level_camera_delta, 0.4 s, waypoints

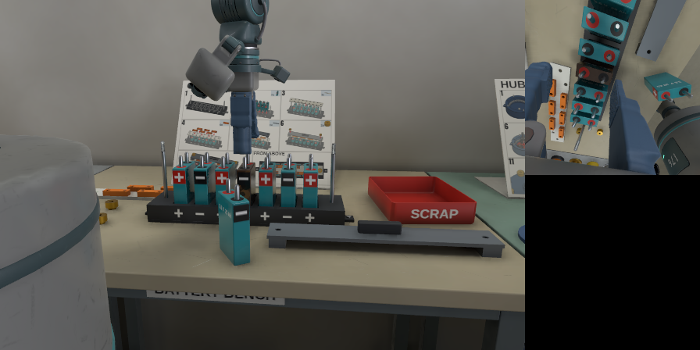R -37 129 720, 0 100 0, -12 0 -99, 83. Base. Camera 1079, 0 25 97, 100 1 0

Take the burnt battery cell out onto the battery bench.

R500562503500499500500 B500500500
